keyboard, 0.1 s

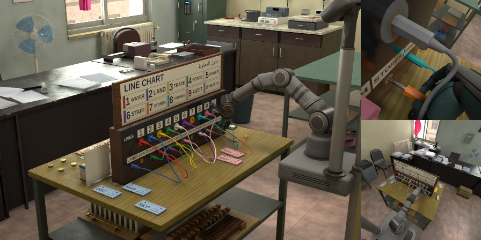R 208 877 2395, -38 92 10, 61 17 77, 2, tips 15 29 90, 15 49 92, 6 38 53. Base. Camera 942, 0 32 95, 100 1 0

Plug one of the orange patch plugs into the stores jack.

> a2 w1 x2
